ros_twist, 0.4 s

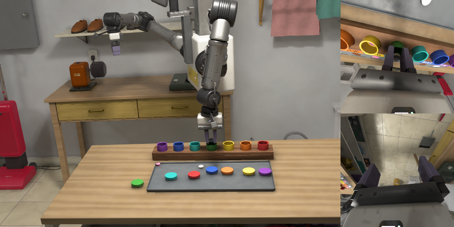R 453 -251 330, 0 0 -100, 0 -100 0, 94. L 151 555 86, -1 0 -100, 96 -29 -1, 19. Base. Camera 546 2113 763, -14 -93 -33, -98 18 -8

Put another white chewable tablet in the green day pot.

right_twist: {linear: {x: 0.000, y: 0.000, z: 0.000}, angular: {x: 0.00, y: 0.00, z: 0.00}}
right_gripper: {position: 0.094}
left_twist: {linear: {x: 0.000, y: 0.002, z: -0.019}, angular: {x: 0.00, y: 0.00, z: 0.00}}
left_gripper: {position: 0.014}
cmd_vel: {linear: {x: 0.000, y: 0.000}, angular: {z: 0.000}}
